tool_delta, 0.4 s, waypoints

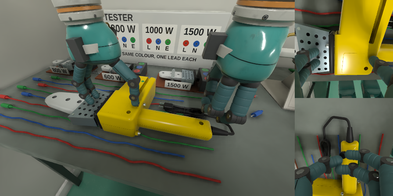R 123 161 158, 0 100 6, -22 6 -97, 0, tips 0 -11 135, 12 10 132, -12 -7 126. L -81 167 200, 8 100 -1, 97 -8 -24, 91, tips 0 55 145, 12 -53 147, -12 -53 147. Base. Head 14 40. Camera 245, 0 64 77, 100 0 0

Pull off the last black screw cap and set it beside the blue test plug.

R567441498500500500500t500513490i500487496m500502502 L496496516508498500485t500491503i500500500m500500500 B500500500
